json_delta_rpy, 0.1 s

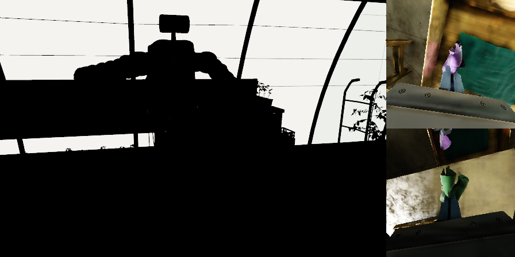R 760 -103 1097, 0 0 -100, 0 100 0, 2. L 530 -91 792, 1 -19 -98, -5 98 -19, 4. Base. Camera 2050 -315 1282, -95 22 -23, 22 97 1

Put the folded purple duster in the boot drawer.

{"right": {"grip": 0.00}, "left": {"position": {"x": 0.3, "y": 5.6, "z": -3.0}, "rotation": {"roll": -1.8, "pitch": 0.3, "yaw": 0.0}, "grip": 0.01}}
